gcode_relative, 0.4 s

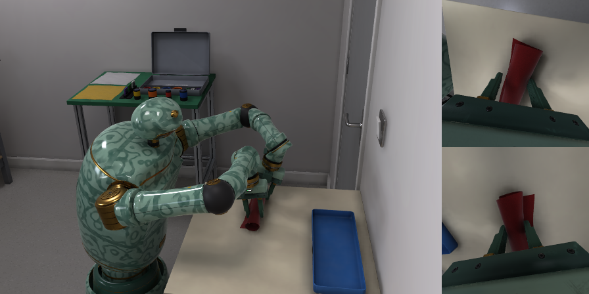R 493 52 27, 15 1 -99, -99 -8 -15, 35. L 487 171 34, -31 -3 -95, 95 8 -31, 54. Base. Camera 742 -1263 933, -24 87 -44, 97 25 -3

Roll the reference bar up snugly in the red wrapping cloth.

T1 G91 G1 X-1.7 Y-0.1 Z-0.5 A0.5 B-6.1 C0.3 S29.3
T2 G91 G1 X-2.1 Y-0.8 Z-7.5 A-0.9 B6.2 C-0.1 S53.8
